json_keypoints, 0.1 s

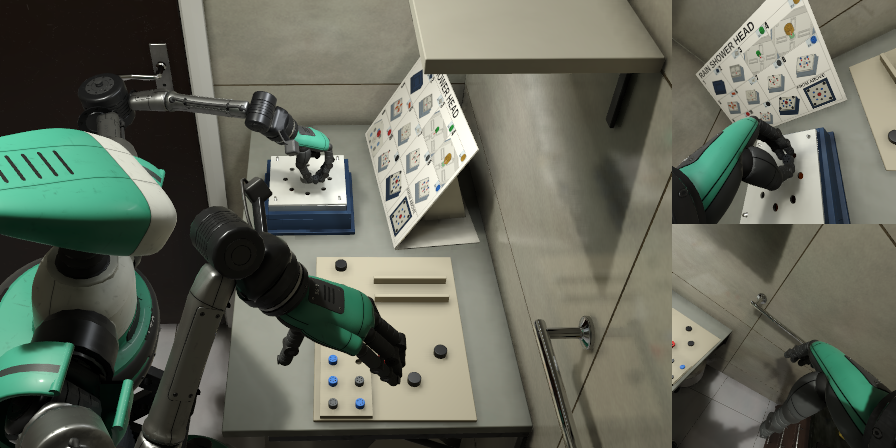R 439 -272 485, 0 0 -100, 100 0 0, 96, tips 15 -12 123, 21 106 124, 4 106 125, -13 107 122, -28 104 102. L 400 468 127, 2 1 -100, -89 -45 -2, 9, tips 15 -35 124, 24 -58 126, 6 -59 125, -10 -43 56, -22 -42 51. Base. Camera 427 -762 1154, 1 72 -69, 100 -1 1
{"right": {"points": [439.2, -271.9, 604.7, 380.8, -271.8, 484.9, 496.8, -271.6, 484.5], "thumb": [14.9, -12.0, 123.1], "index": [21.1, 105.6, 124.2], "middle": [3.9, 106.3, 125.3], "ring": [-12.5, 106.7, 121.6], "little": [-28.2, 104.4, 102.2]}, "left": {"points": [398.2, 466.4, 247.1, 387.3, 461.5, 126.8, 412.9, 474.3, 127.4], "thumb": [15.4, -34.8, 123.7], "index": [24.3, -57.6, 125.5], "middle": [6.3, -59.3, 125.1], "ring": [-10.1, -43.1, 55.7], "little": [-22.0, -42.0, 50.8]}, "base": [0.0, 0.0, 0.000]}

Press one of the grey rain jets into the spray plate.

{"right": {"points": [439.5, -271.9, 604.5, 381.1, -271.8, 484.7, 497.1, -271.6, 484.4]}, "left": {"points": [387.6, 515.6, 248.7, 380.9, 511.8, 128.6, 397.6, 522.9, 129.0], "thumb": [17.4, -47.8, 119.7], "index": [22.8, -51.1, 123.4], "middle": [6.0, -52.5, 122.2], "ring": [-10.2, -43.4, 55.6], "little": [-21.6, -42.0, 50.7]}, "base": [-0.1, 0.0, 0.000]}
